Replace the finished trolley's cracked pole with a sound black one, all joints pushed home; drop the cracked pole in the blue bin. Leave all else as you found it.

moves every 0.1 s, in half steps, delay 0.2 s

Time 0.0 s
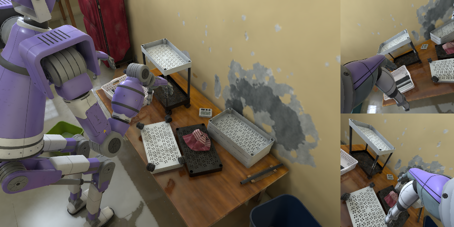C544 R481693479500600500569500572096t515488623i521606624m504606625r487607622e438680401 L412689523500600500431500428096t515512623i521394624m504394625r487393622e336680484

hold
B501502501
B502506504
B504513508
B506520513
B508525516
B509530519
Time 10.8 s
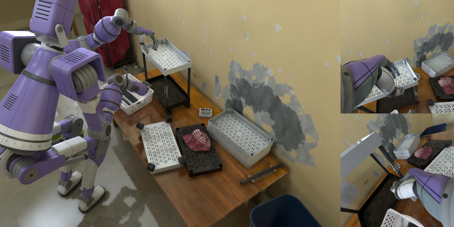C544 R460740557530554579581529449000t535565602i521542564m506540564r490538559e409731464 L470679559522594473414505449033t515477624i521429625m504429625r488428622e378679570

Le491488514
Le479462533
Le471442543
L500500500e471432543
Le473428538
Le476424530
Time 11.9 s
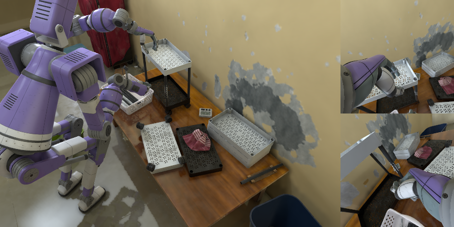C544 R460740557530554579581529449000t535565602i521542564m506540564r490538559e409731464 L470680559521594473414505449033t515477624i521429625m504429625r488428622e368652583

Le494418485
Le496440486
hold
hold
hold
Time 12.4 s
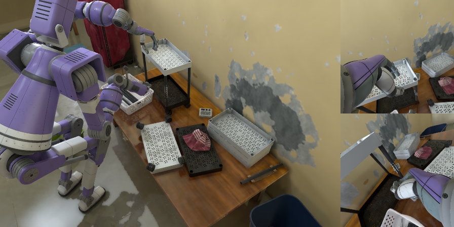C544 R460740557530554579581529449000t535565602i521542564m506540564r490538559e409731464 L470679559522594473414505449033t515477624i521429625m504429625r488428622e366631581

hold
R503508503e511500499 L515516494
R506516506e521500499 L531534489
R512524508e532498498 L550554481
R514528509e540498498 L560564477
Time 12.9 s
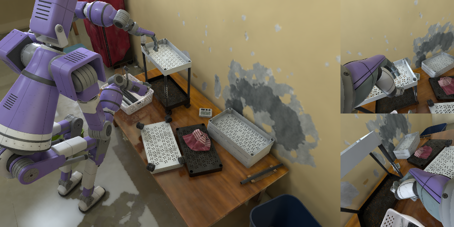C544 R460741558530554578581529449000t535565602i521542564m506540564r490538559e409731463 L472682559521594473414505449033t515477624i521429625m504429625r488428622e367632580

R515534511e542496499 L549570480500502500500
R517538512499502502500e530496504 L529568488e529562488
R515536511 L512560495e513570500
R511530510 L504552499e503560503
R508520507 L499536502e499542504
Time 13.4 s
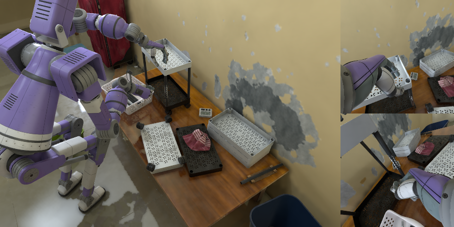C544 R464749561530555578581529448000t535565602i521542564m506540564r490538559e418730464 L483699554520594472414504450033t515477624i521429625m504429625r488428622e379643574

R507514504 L500526500e497530501
R504508501 L500512500e500516500
hold
hold
hold
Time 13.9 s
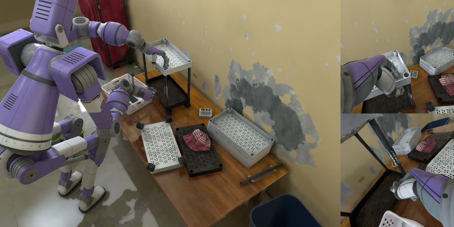C544 R466754562530555578580529448000t535565602i521542564m506540564r490538559e420730465 L484706554521594472414505450033t515477624i521429625m504429625r488428622e379654575

L500506500
L500512500e498516499
Le498516499
hold
R500502500
L500504500500500500500
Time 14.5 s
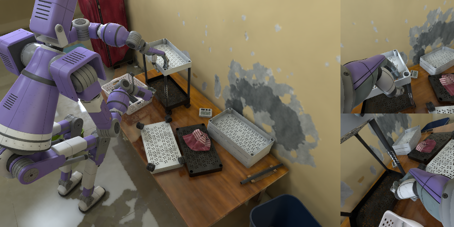C544 R466754562530555578581529448000t535565602i521542564m506540564r490538559e419730465 L484707554521594473414505450033t515477624i521429625m504429625r488428621e379656575

hold
hold
R513504513 L498500499t500497500i500503500m500502500r500502500
R529508526 L498498499t500495500i500505500m500505500r500504500
R545510542 L500498500i500505500r500505500
R556514554e533490555 Lt500496500i500505500m500505500r500504500
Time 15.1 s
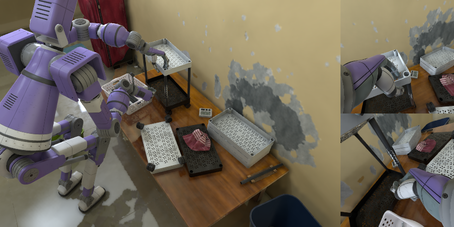C544 R467754563530555578580529448000t535565602i521542564m506540564r490538559e420730466 L484707554522594473414505450032t515477624i521429625m504429625r488429621e379656575

R564516561e538484563 Lt500496500i500505500m500505500r500504500
R568518562e540478565 Li500505500m500505500r500504500
R562524556e532474563 Lt500496500i500505500m500505500r500504500
R553532549e525474559 Lt500496500i500505500m500505500r500504500
R534540532e515480543 Lt500496500i500506500m500505500r500504500
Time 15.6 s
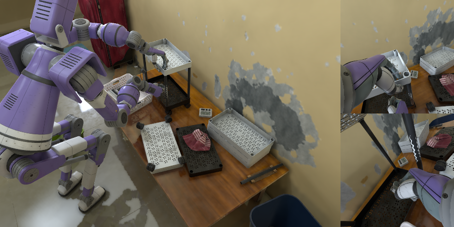C544 R482758577530555578580529448000t535565602i521542564m506540564r490538559e428726481 L484706555521594473414505450017t515470624i521438626m504437625r488436621e379656575

R515546513 Lt500496500i500506500m500505500r500504500
R503544503 Lt500501500i500506500m500505500r500505500
R500536500 Li500505500m500505500r500505500
R500522500 Lt500499500i500502500m500501500r500505500
Lt500489498i500505498m500501499r500505500
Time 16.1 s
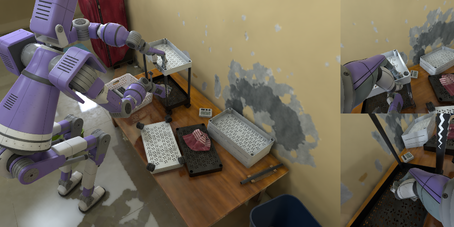C544 R490769584530555578580529448000t535565602i521542564m506540564r490538559e432722491 L484706554521594473414505450005t515466624i521446626m504445625r488442621e379656575

R500500500 Lt500497500i500501499m500502500r500502500
Lt500497499i500503499m500501500r500504500
Lt501486495i499511496m500504498r500505500
Lt503473488i498517492m501507496
Lt504468484i498519490m501508495r501505498
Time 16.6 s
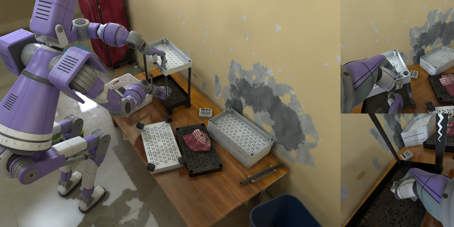C544 R490771584530555578581529448000t535565602i521542564m506540564r490538559e431721492 L484706554521594473414505450001t515464624i521449625m504448625r488448622e379656575

Li497518491m501506497r501505497
Lt504468484m500506497
hold
Lt504469485i497519491
R500506500
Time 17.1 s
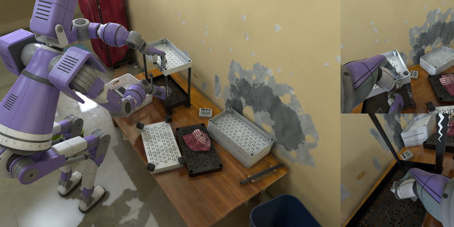C544 R490771584530555578580529448000t535565602i521542564m506540564r490538559e431721492 L484706554521594473414505450000t515462624i522451625m505450624r488450622e379656575

R500520500
R498528499
R494526500
R492522499
R488528498
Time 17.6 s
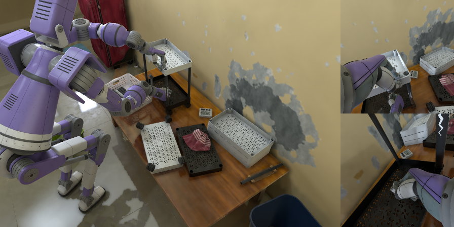C544 R490775584530555578581529448000t535565602i521542564m506540564r490538559e431721493 L484706554521594473414505450000t515463624i521451625m504450624r487450622e379656575

R490530499
R489530501r501500502
hold
hold
Rr502501503
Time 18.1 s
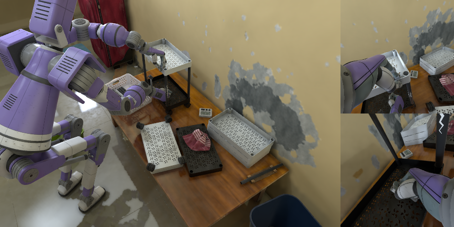C544 R489775584530556577581527448000t535565602i521542564m506540564r489537557e431720494 L483706554521594473414505450000t515463624i521451625m504450624r487451622e379656575

Rr502502503
R493528496
L501498503
L502492501
Rr501502504 L502488501
